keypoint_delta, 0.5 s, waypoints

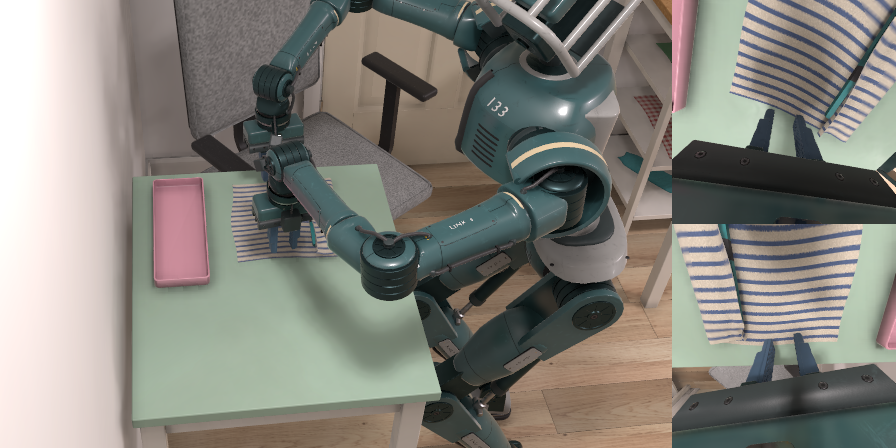R -53 1250 1473, 3 100 -6, -95 1 -33, 28. L -27 1251 1272, -2 100 5, 94 0 33, 28. Base. Camera 1290, 4 68 73, 100 -6 0

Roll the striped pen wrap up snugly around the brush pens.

R422503490499501500499501500 L422504489499500500499499500 B500500500
